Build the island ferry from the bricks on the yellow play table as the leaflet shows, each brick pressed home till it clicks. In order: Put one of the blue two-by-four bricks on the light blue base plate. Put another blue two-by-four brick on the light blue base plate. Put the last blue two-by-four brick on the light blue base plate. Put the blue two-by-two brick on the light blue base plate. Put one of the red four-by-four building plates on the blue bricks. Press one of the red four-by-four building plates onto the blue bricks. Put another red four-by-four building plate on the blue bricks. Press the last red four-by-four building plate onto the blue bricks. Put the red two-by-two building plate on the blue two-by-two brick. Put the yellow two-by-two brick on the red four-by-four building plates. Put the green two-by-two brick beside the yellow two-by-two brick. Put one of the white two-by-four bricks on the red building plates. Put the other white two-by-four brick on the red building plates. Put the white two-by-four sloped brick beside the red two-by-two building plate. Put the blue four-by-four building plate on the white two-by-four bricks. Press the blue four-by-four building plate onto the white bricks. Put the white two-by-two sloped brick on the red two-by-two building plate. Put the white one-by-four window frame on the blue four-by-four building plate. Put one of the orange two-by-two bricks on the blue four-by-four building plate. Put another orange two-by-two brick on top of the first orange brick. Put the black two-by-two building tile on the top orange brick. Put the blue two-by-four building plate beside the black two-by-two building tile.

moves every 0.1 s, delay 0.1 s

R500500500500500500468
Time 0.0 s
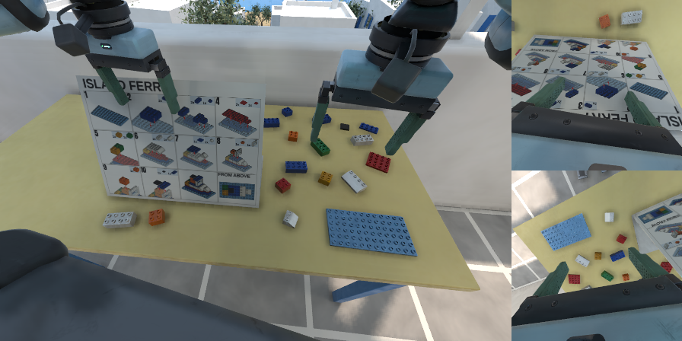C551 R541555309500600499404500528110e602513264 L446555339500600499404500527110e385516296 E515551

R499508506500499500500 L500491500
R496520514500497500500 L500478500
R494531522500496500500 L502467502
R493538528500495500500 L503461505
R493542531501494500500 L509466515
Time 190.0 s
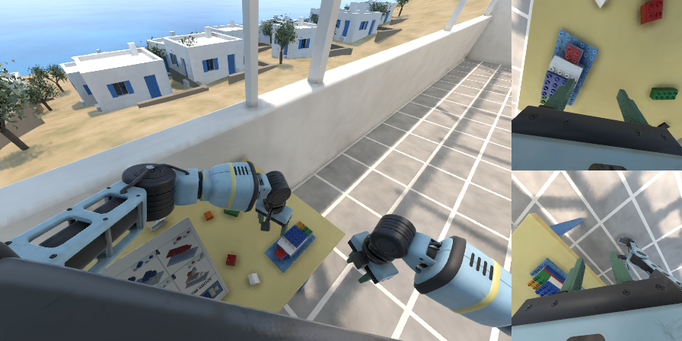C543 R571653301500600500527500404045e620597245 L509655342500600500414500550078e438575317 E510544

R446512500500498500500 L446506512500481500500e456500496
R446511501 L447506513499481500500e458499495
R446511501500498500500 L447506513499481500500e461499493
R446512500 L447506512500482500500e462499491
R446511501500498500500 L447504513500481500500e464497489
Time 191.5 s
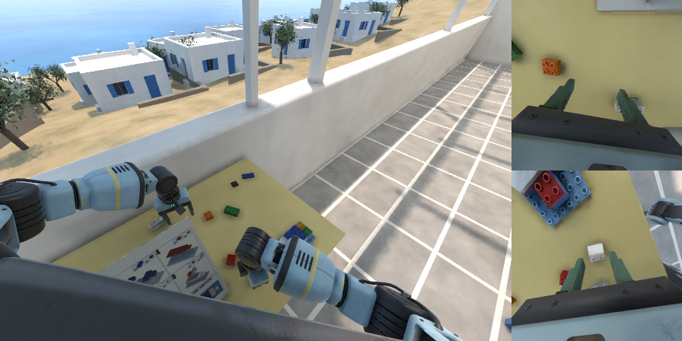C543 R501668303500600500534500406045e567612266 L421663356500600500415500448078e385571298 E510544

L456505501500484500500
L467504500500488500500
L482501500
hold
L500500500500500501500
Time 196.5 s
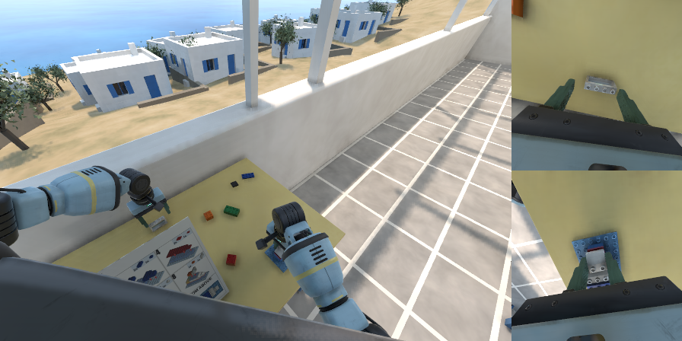C543 R525668322500600500434500575031e552620252 L403665356500600500427500431078e381571295 E510544

R502503502
R503503500
hold
R502503497
L501500501
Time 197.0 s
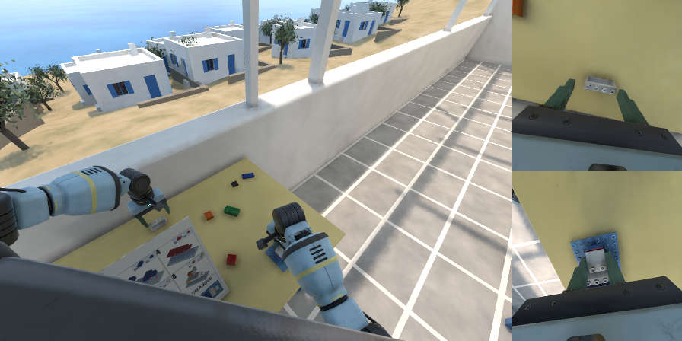C543 R525669323500600500434500575031e552620252 L403665357500600500427500431078e381571295 E510544

R501502497
R500501498
R499505499
R499510500
R499510500
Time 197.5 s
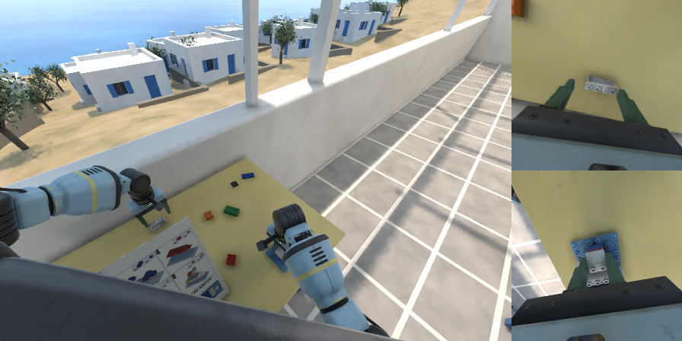C543 R525670323500600500434500575031e552620252 L403665357500600500427500431078e381571295 E510544

hold
hold
hold
R499505500 L495500500
R499502500 L491502499500499499500
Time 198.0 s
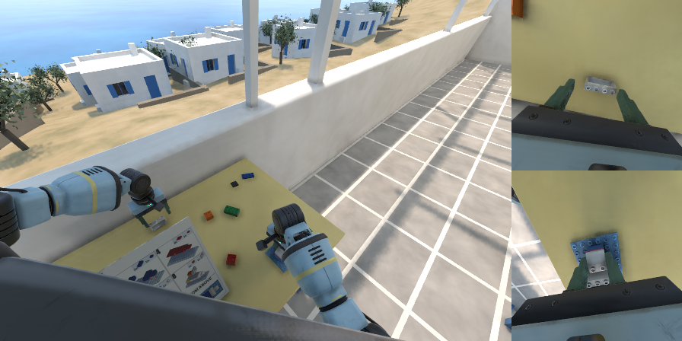C543 R525670323500600499434501575031e552620252 L403665357500600500427500431078e381571295 E510544

R499501500 L492513500
L497524500500500500500
L501525499
L501519500
L500511500
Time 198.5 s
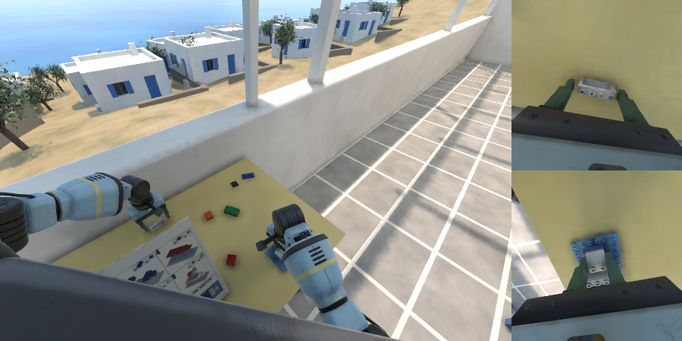C543 R525670322500600499434501575031e552620252 L401674356500600500428500431078e384576295 E510544

L499505500
L500502500
hold
hold
R500501500500500500510 L500500500500500500460
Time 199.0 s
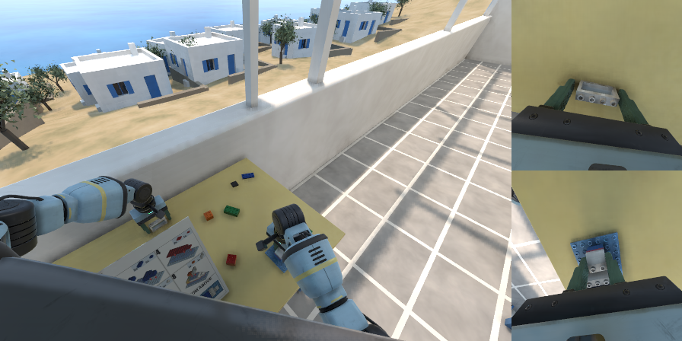C543 R525670322500600500434501575031e552620252 L401676356500600500428500431078e385577295 E510544

R500501500500500500509 L500500500500500500460
L500500500500500500460
L500500500500500500490
R500496500 L499496500500500500490
R500477500 L499477500500500500490e490484498
